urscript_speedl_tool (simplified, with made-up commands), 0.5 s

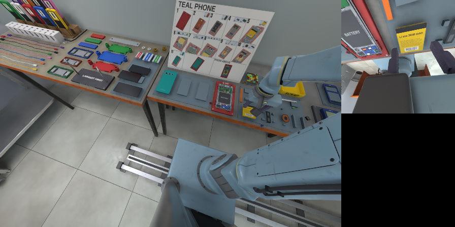R 344 438 267, -1 100 0, 95 0 -30, 62. Base. Camera 1309, 0 89 46, 100 0 0

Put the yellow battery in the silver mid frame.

speedl(in_tool([0.001, -0.001, 0.020, 0.00, 0.00, 0.00]), a=5)
rq_move(36)
set_base([0.000, 0.000, 0.000])
